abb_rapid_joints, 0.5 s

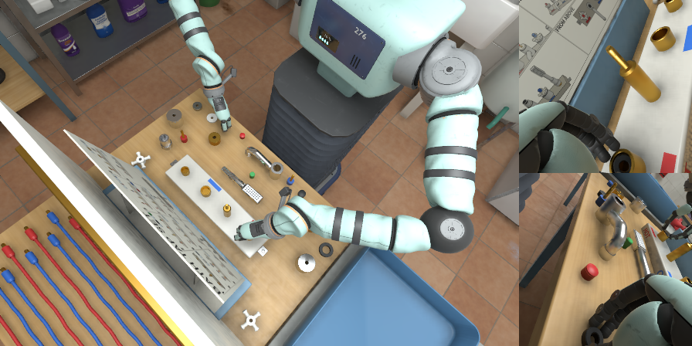R joints 51 72 -90 124 45 -27 28, 315 -174 13, -1 0 -100, 42 91 -1, 16, tips 13 22 106, 20 50 106, 5 51 106. L joints 64 56 -78 100 61 -47 54, 514 155 63, -1 0 -100, -85 53 1, 21, tips 13 -21 105, 20 -55 105, 5 -54 104. Torso joints 272. Base. Camera 653 234 881, -32 -22 -92, -71 70 9
T_ROB_R: MoveAbsJ [50.7,72.0,-89.6,124.4,45.2,-27.3,27.7], vmax, fine, tool0;
T_ROB_R: g_MoveTo 16.0;
T_ROB_R: Set_thumb [12.6,21.9,105.7];
T_ROB_R: Set_index [20.4,50.3,105.7];
T_ROB_R: Set_middle [5.2,50.8,105.7];
T_ROB_L: MoveAbsJ [63.6,55.9,-78.2,100.1,60.6,-47.2,54.3], vmax, fine, tool0;
T_ROB_L: g_MoveTo 20.8;
T_ROB_L: Set_thumb [12.7,-21.1,104.7];
T_ROB_L: Set_index [20.5,-55.2,105.5];
T_ROB_L: Set_middle [5.3,-53.8,104.4];
Set_torso [271.9];
Set_base [0.0,0.0,0.0];

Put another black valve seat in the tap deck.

T_ROB_R: MoveAbsJ [54.2,73.0,-87.9,127.3,49.0,-30.7,30.7], vmax, fine, tool0;
T_ROB_R: g_MoveTo 0.0;
T_ROB_R: Set_thumb [13.8,42.9,98.9];
T_ROB_R: Set_index [18.2,40.2,101.8];
T_ROB_R: Set_middle [5.3,41.8,101.2];
T_ROB_L: MoveAbsJ [65.7,68.5,-78.0,113.0,64.8,-48.3,55.2], vmax, fine, tool0;
T_ROB_L: g_MoveTo 45.9;
T_ROB_L: Set_thumb [12.7,-10.3,104.7];
T_ROB_L: Set_index [19.5,-69.2,105.5];
T_ROB_L: Set_middle [5.3,-69.2,105.2];
Set_base [-0.1,0.3,0.0];
